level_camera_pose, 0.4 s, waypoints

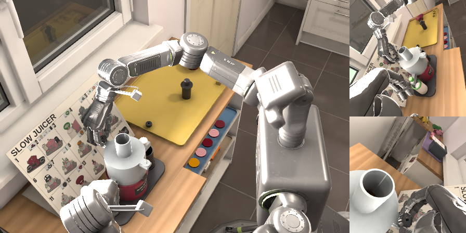R -226 938 763, 1 100 1, -54 1 -84, 18, tips 13 31 124, 24 64 125, 7 64 125, -10 41 58, -21 41 53. L -145 804 429, 0 100 1, 7 1 -100, 32, tips 15 -23 124, 24 -70 125, 6 -70 125, -10 -40 66, -22 -39 59. Base. Camera 1957, 0 74 68, 100 0 0
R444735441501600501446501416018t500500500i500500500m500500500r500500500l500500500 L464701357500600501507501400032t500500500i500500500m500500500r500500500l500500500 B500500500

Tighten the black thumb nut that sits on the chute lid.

R444734440500600500403500477003t505516495i498490497m499493497l500501499 Ll501500499
